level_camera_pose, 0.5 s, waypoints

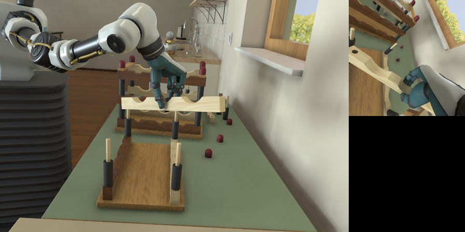R -7 211 730, 10 97 -22, 67 10 74, 19, tips 15 29 124, 23 63 126, 7 63 125, -10 38 58, -21 40 52. Base. Camera 455, 2 32 95, 100 -7 0
R498553432510597478567510574019t500500500i500500500m500500500r500500500l500500500 B500500500

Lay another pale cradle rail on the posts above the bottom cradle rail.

R506554440501600493596501526004t502518494i499490497m499492497
